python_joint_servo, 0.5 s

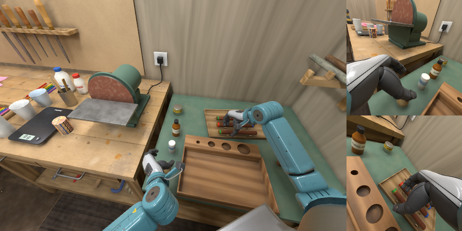R joints 2 33 19 113 32 -79 8, 432 -443 94, 0 2 -100, 98 -19 -1, 51, tips 15 13 125, 22 80 126, 4 79 125. L joints 26 3 -73 106 -33 -84 126, 408 -100 98, 45 -60 -67, -80 -60 0, 63, tips 15 -8 125, 21 -86 126, 4 -86 125. Torso joints 340. Base. Head -22 44. Camera 133 -31 600, 67 -27 -69, -38 -93 0
right.servo_j([0.034, 0.582, 0.330, 1.969, 0.564, -1.377, 0.148])
right.gripper.move(0.051)
right.move_thumb(0.015, 0.013, 0.125)
right.move_index(0.022, 0.080, 0.126)
right.move_middle(0.004, 0.079, 0.125)
left.servo_j([0.447, 0.047, -1.273, 1.843, -0.570, -1.466, 2.199])
left.gripper.move(0.063)
left.move_thumb(0.015, -0.008, 0.125)
left.move_index(0.021, -0.086, 0.126)
left.move_middle(0.004, -0.086, 0.125)
torso.move(0.340)
base.move(0.000, 0.000, 0.000)
head.move(-0.386, 0.768)

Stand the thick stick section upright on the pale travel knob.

right.servo_j([0.105, 0.680, 0.534, 1.527, 0.797, -1.146, -0.087])
right.gripper.move(0.052)
right.move_thumb(0.016, 0.013, 0.125)
left.servo_j([0.390, 0.066, -1.321, 1.699, -0.650, -1.346, 2.334])
left.move_middle(0.004, -0.086, 0.126)
